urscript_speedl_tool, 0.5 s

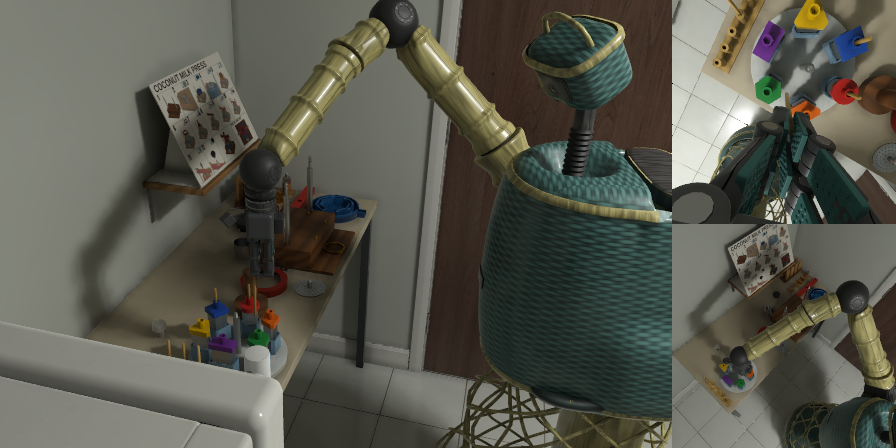R -146 738 1209, -2 100 -1, 1 1 100, 5. Camera 1005, 1 46 89, 100 -2 0

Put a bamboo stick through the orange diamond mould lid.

speedl(in_tool([-0.048, 0.079, 0.015, 0.00, 0.00, 0.00]), a=5)
rq_move(255)
